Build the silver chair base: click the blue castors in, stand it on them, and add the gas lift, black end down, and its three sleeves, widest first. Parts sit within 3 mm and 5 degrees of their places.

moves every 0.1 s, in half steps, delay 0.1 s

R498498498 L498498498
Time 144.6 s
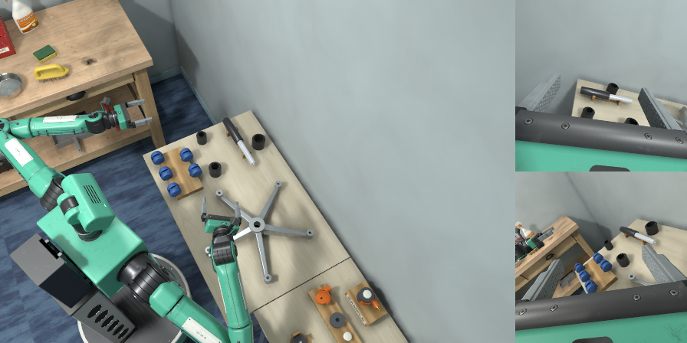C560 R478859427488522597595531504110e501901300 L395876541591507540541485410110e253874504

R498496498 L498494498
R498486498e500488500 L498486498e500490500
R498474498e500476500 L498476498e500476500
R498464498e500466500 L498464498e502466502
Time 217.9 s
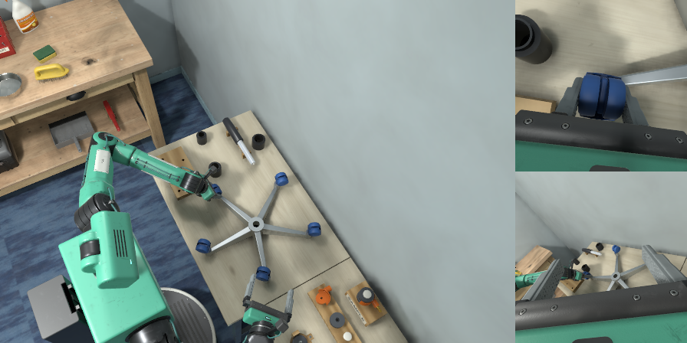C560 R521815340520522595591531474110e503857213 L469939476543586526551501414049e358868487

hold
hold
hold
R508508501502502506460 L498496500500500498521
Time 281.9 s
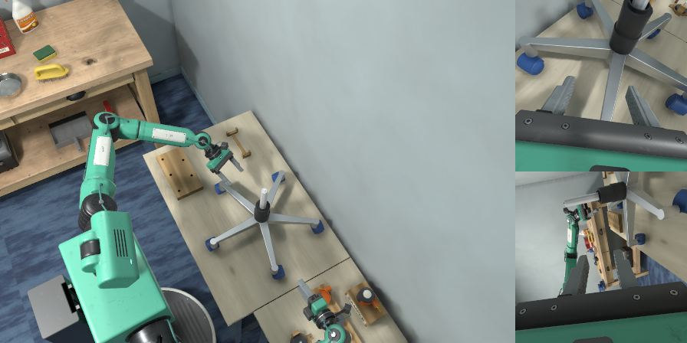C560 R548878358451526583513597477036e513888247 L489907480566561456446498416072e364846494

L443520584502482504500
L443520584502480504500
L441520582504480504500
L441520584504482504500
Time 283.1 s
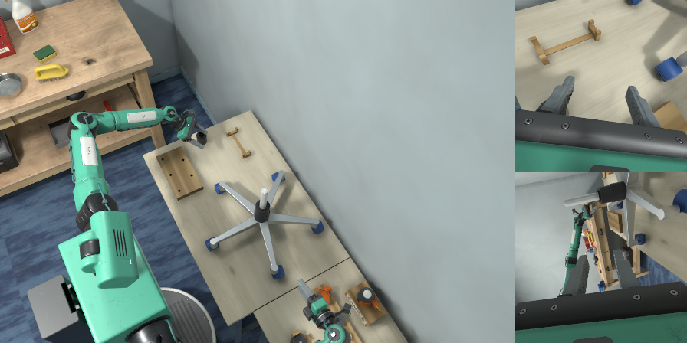C560 R548877358451526583513597477036e513888247 L451922536571569489487498401072e346842490

L450534570502482504500
L462526553502486504500
L475516532502492502500
L487506513
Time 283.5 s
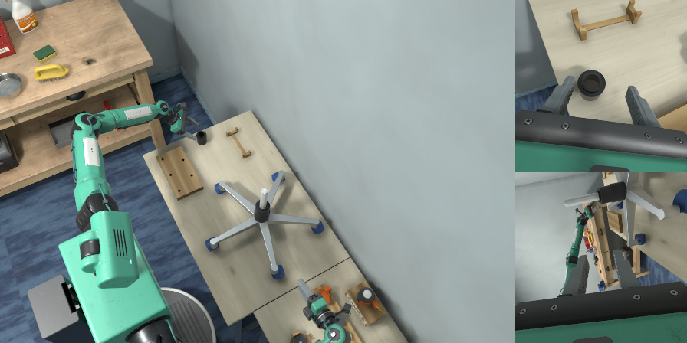C560 R548877358451526583513597477036e514888247 L440930552570571499499499400072e348845491

L496500502500498502500
hold
hold
hold
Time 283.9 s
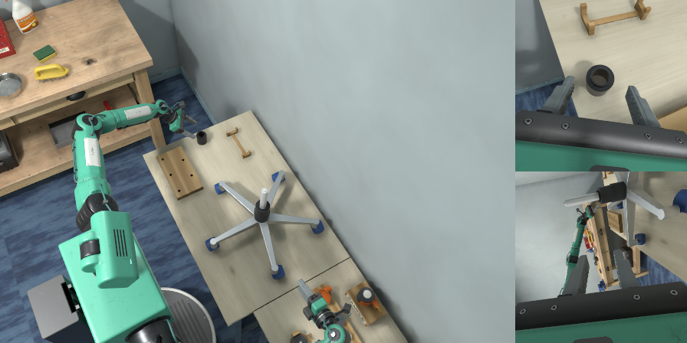C560 R548877358451526583513597477036e514888247 L439931554569572500501499400072e348845491

hold
hold
L500494496
hold
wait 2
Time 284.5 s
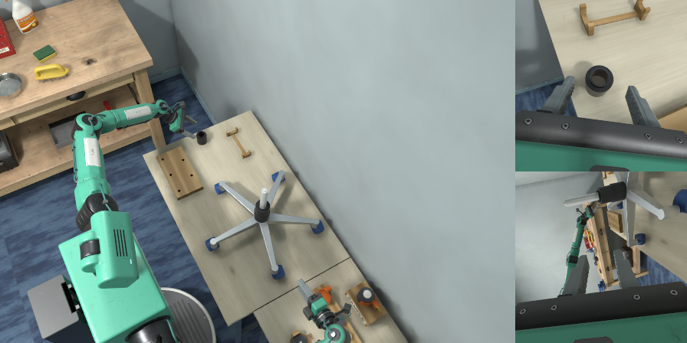C560 R548877358451526583513597477036e514888247 L439930554569572500501499400072e348845491

L506512498502500498500
L512526499
L520544498
L526556500
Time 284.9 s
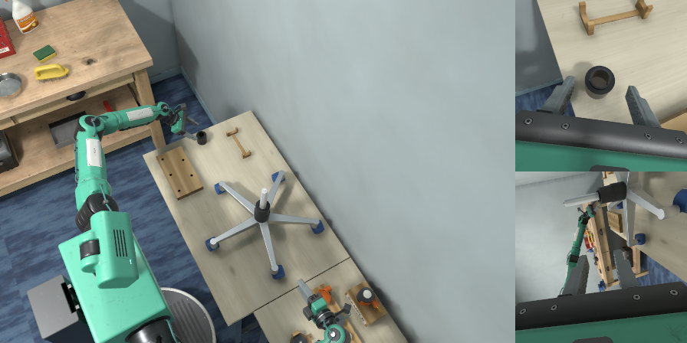C560 R548877358451526583513597477036e514888247 L441935554570572501501500400072e350847491

L526554498
L522542498
L518530499
L514522497
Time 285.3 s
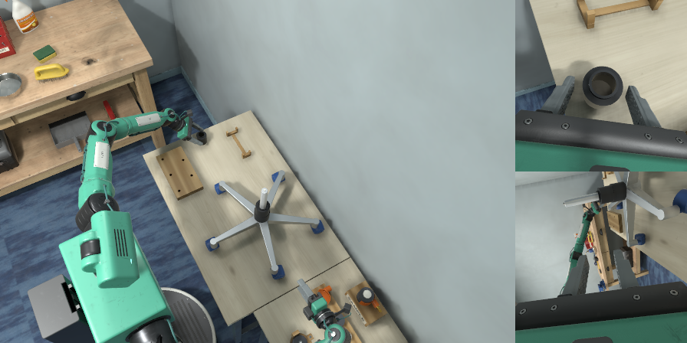C560 R548878358451526583513597477036e514888247 L447946554570572501501500400072e358856491

L506510496
hold
hold
L498498498502500500473
